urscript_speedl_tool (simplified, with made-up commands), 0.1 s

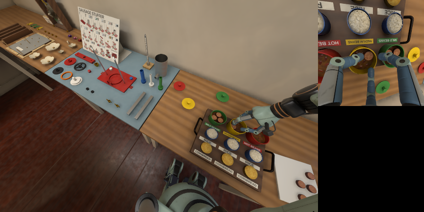R 408 515 179, -33 94 0, -47 -16 87, 40, tips 0 -28 146, 24 14 146, -24 14 146. Base. Camera 613, 0 88 48, 100 0 0

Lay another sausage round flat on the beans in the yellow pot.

speedl(in_tool([-0.026, -0.109, -0.026, 0.08, -0.11, 0.10]), a=5)
rq_move(183)
set_thumb([0.000, 0.000, 0.000])
set_index([0.000, 0.000, 0.000])
set_middle([0.000, 0.000, 0.000])
set_base([0.000, 0.000, 0.00])
